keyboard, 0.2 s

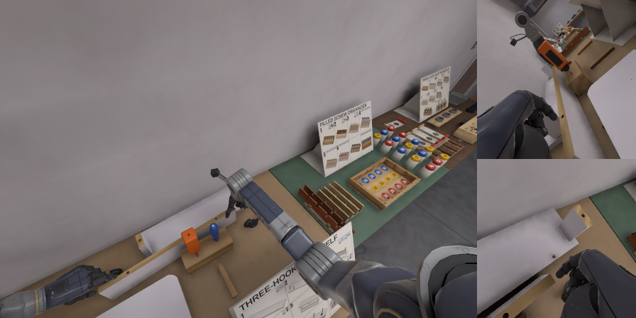R -21 718 426, -31 91 -26, 46 39 80, 45, tips 16 6 124, 15 88 125, 6 43 75, -10 40 66, -21 39 60. L -420 721 162, 22 92 31, -79 36 -50, 42, tips 15 -8 124, 15 -85 125, 6 -44 74, -10 -40 66, -21 -39 59. Base. Camera 1705, 0 71 70, 100 0 0

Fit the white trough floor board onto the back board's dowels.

R> a1 f14 x1 L> f12 x1
